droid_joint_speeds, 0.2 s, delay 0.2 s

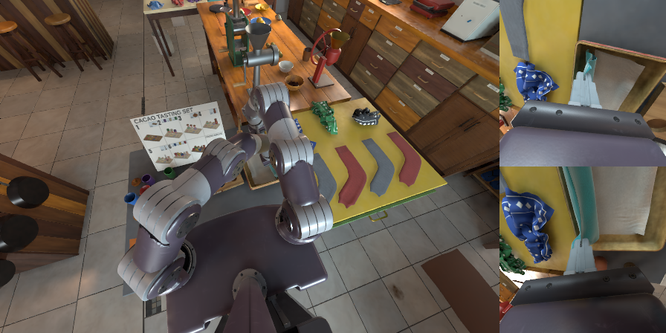R joints 1 62 2 80 -29 40 23, 551 -266 117, 1 -31 -95, 1 95 -31, 2. L joints -52 44 44 46 22 32 34, 365 -267 117, 0 -32 -95, 1 95 -32, 2. Torso joints 827. Base. Camera 7 -22 845, 47 -14 -87, -30 -96 0

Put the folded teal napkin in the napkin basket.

[-0.14, 0.13, 0.03, -0.10, -0.10, 0.02, 0.21, 1.00, 0.10, -0.13, 0.30, 0.03, 0.38, -0.19, -0.48, 1.00, 0.000, 0.000, 0.000, 0.00]
